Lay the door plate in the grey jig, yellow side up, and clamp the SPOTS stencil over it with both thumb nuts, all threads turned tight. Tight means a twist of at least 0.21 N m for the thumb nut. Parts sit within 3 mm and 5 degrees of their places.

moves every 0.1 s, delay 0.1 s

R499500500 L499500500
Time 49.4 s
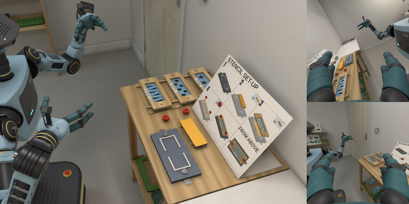C541 R435651423517507598598502483112t519434631i519566631m481566631r481434631e390714373 L427663568524508403410540481112t519566631i519434631m481434631r481566631e385726599

R499498500 L499497500
R499492500e500492500 L499492500e500493500
R499484500e500484500 L499484500e500484500
R498475500e500476500 L499476500e500476500
R498468500e500469499 L499468500e501470501
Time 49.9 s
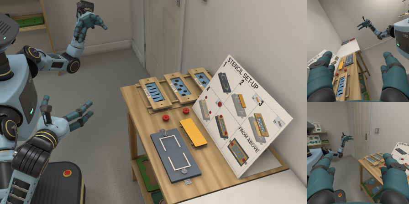C541 R435648423517507598598502483112t519434631i519566631m481566631r481434631e390710373 L427660568524508403410540481112t519566631i519434631m481434631r481566631e385722599

R499465500e500466498 L499465500e502467502
R499467501e500467498 L499467500e502468501
R499470501e500470499 L499470500e501471500
R499472500e500473500 L499472501e500473500
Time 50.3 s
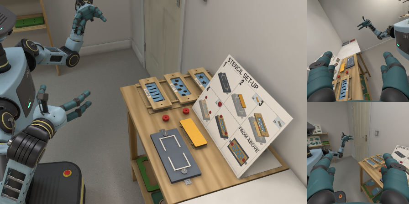C541 R435637423517507598599502483112t519434631i519566631m481566631r481434631e390700372 L427650568524508403410540481112t519566631i519434631m481434631r481566631e386712600

R499473500e500473500 L498473501e500473500
R499472500e500473500 L498473500e500473500
R499473500e500473500 L498473500e500473500
R498473500e500474501 L499473500e500474499
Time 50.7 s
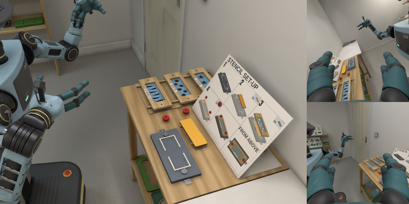C541 R435629423517507598598502483112t519434631i519566631m481566631r481434631e390691372 L427641568524508403410540481112t519566631i519434631m481434631r481566631e386703600

R498474500e500475501 L499474500e499474499
R499478500e500478503 L499478500e498477497
R499485500 L499485500e498484498
hold
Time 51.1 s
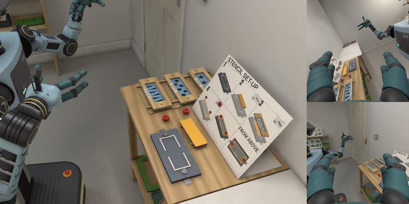C541 R435621423517507598598502483112t519434631i519566631m481566631r481434631e390684373 L427633568524508403410540481112t519566631i519434631m481434631r481566631e385696599

hold
hold
hold
hold
B504501497
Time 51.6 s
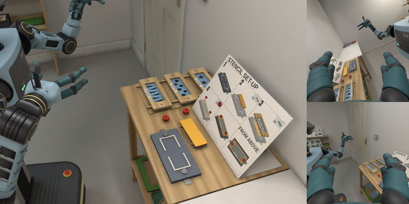C541 R435620423517507598598502483112t519434631i519566631m481566631r481434631e390683373 L427632568524508403410540481112t519566631i519434631m481434631r481566631e385695599

B513504491
B526508481
B538512473
B548515466
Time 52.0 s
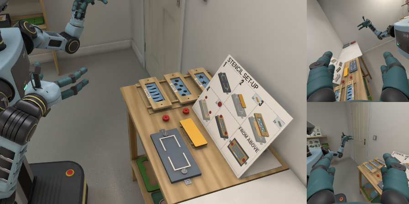C541 R438619422521507598598502479112t519434631i519566631m481566631r481434631e393683375 L436632567521508402410540484112t519566631i519434631m481434631r481566631e400695601

B554517462
B555517460
B553516462
B548514466
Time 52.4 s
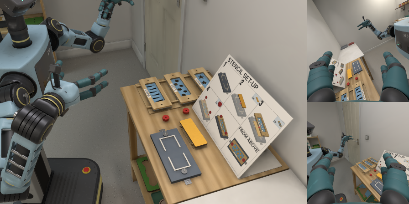C541 R454620422531507595595502469112t519434631i519566631m481566631r481434631e402683379 L467633566510508401408539494112t519566631i519434631m481434631r481566631e433695603

B539511472
B527508480
B514505490
hold
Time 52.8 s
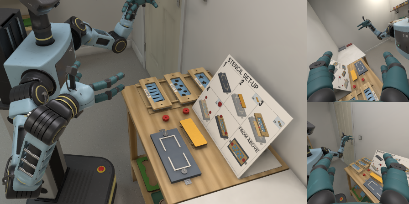C541 R463620420538507592592502462112t519434631i519566631m481566631r481434631e407683381 L486633563502508400408539501112t519566631i519434631m481434631r481566631e452695602

hold
hold
hold
hold
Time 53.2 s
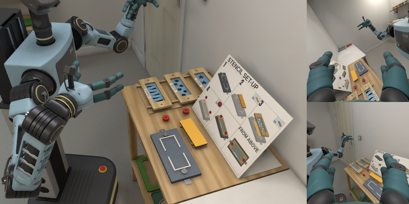C541 R462620420538507592592502462112t519434631i519566631m481566631r481434631e407683381 L485632563502508400408540501112t519566631i519434631m481434631r481566631e452695602

hold
hold
hold
hold
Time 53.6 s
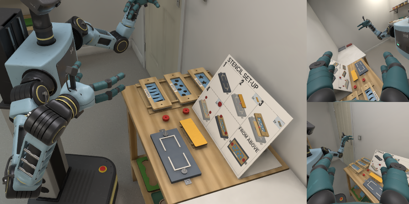C541 R462620420538507592592502462112t519434631i519566631m481566631r481434631e407683381 L486632563502508400408540501112t519566631i519434631m481434631r481566631e452695602

hold
L506510489502498502500t500492500i500508500m500508500r500492500
L514521477504496504500t500488500i500512500m500512500r500488500
L521533464506494506500t500489500i500512500m500512500r500488500
L526540458507493507500t500489500i500511500m500511500r500489500
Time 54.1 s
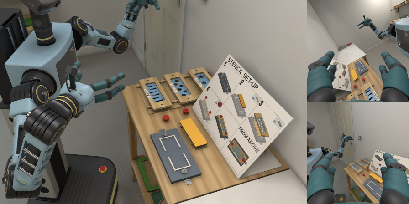C541 R462620420538507592592502462112t519434631i519566631m481566631r481434631e407683381 L489636559504510401407537500098t519557631i519442631m481442631r481558631e451698601

L528543455508492508500t500489500i500511500m500511500r500489500
L529544454508492508500t500489500i500511500m500511500r500489500
L529544453509492508500t500497500i500506500m500506500r500494500
L529545453509492508500t500486499i500523498m500523498r500477498
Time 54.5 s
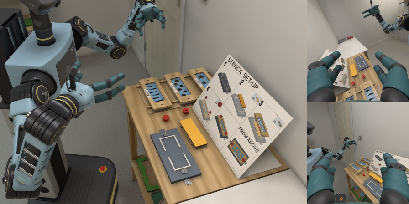C541 R462620420538507592592502462112t519434631i519566631m481566631r481434631e407683381 L498650544511519402404529495073t519544631i519455631m481455631r481545631e449703597

L529544453509491508500t500497500i500505500m500505500r500495500
L529545453508491508500t500484498i500523496m500523496r500477496
L529544453508491508500t500505500i500492500m500492500r500508500
L529545453508491508500e508505481
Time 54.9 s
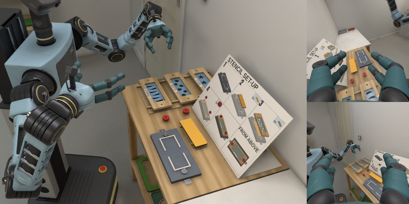C541 R462620420538507592592502462112t519434631i519566631m481566631r481434631e407683381 L508664529517529406403521489045t519532631i519471630m481471630r481529630e449705594

L529544453509491507500e511504479
L529544452509491507500e513503476
L529544452509491507500e514501475
L530544453509491508500e515500472
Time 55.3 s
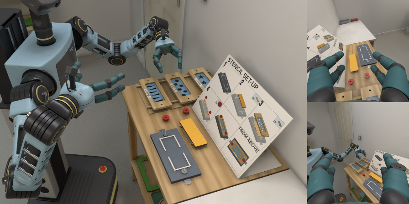C541 R462620420538507592592502462112t519434631i519566631m481566631r481434631e407683381 L518679513522540411402513482066t519541631i519459631m481459631r481541631e453706586

L530544453508491508500
L530544453508491508500
L529545453508491508500
L528546454509491507500
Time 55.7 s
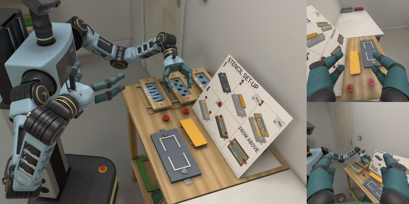C541 R462620420538507592592502462112t519434631i519566631m481566631r481434631e407683381 L528693498525549417403506475067t519542631i519459631m481459631r481541631e459705576

L526549457508492507500
L523551463507493506500
L516549474505494504500e502501473
L510543485
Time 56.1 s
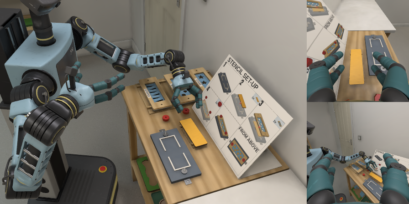C541 R462620420538507592592502462112t519434631i519566631m481566631r481434631e407683381 L537709485526558423405500468067t519542631i519459631m481459631r481541631e462703566

L504530494
hold
hold
hold
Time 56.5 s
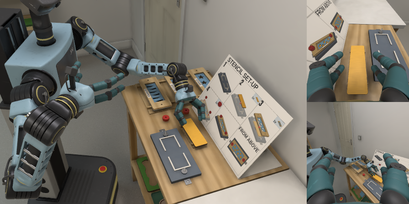C541 R462620420538507592592502462112t519434631i519566631m481566631r481434631e407683381 L539719482528560425406500465067t519542631i519459631m481459631r481541631e461704564

hold
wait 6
L498498502
hold
hold
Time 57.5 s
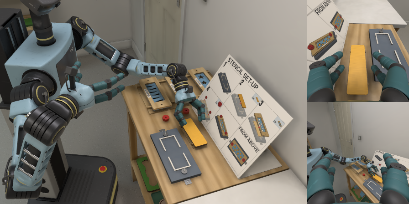C541 R462620420538507592592502462112t519434631i519566631m481566631r481434631e407683381 L539719482528560425406500465067t519542631i519459631m481459631r481541631e461705564

hold
hold
L502504495
L504509490
L505514486501500500500
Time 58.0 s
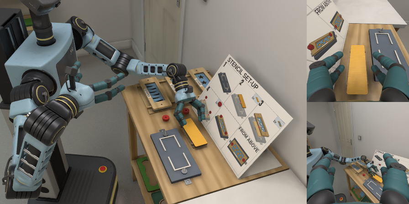C541 R462620420538507592592502462112t519434631i519566631m481566631r481434631e407683381 L539720481528560425406500465067t519542631i519459631m481459631r481541631e461704563

L504518487
L503519491
L501518495500500500500
L500513499
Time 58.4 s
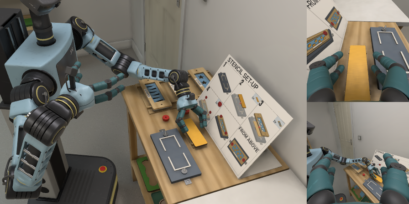C541 R462620420538507592592502462112t519434631i519566631m481566631r481434631e407683381 L541726477528561426406500465067t519542631i519459631m481459631r481541631e462704560

hold
hold
hold
hold
Lm500507500r500493500
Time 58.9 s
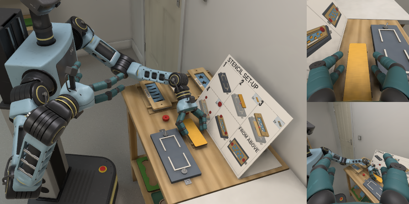C541 R462620420538507592592502462112t519434631i519566631m481566631r481434631e407683381 L541728477528561425406500465067t519542631i519459631m481459631r481541631e462704559

Lm500513501r500487501
Lm500510502r500490502
Lm500509502r500491502
Lm500509502r500491502
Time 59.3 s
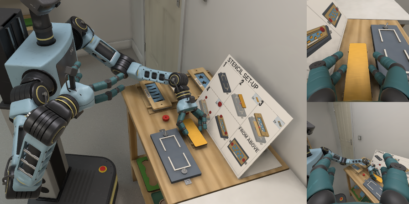C541 R462620420538507592592502462112t519434631i519566631m481566631r481434631e407683381 L541728477528561425406500465067t519542631i519459631m481466633r481534633e462704559

Lm500510501r500490501
Lm500512500r500488500
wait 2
L500491500
L498482499
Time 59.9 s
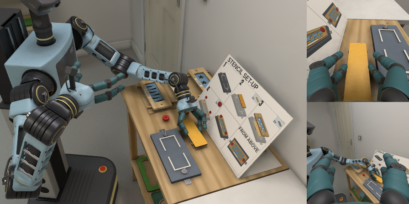C541 R462620420538507592592502462112t519434631i519566631m481566631r481434631e407683381 L541727477528561426406500465067t519542631i519459631m481466635r481534635e462704559

L493472491
L484469482e501498492
L475476470500501500500e498501486
L467486460500502500500e494504481
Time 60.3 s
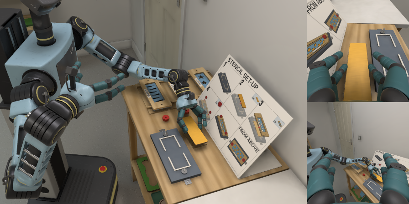C541 R462620420538507592592502462112t519434631i519566631m481566631r481434631e407683381 L538720474528561426406500465067t519542631i519459631m481466635r481534635e462703558

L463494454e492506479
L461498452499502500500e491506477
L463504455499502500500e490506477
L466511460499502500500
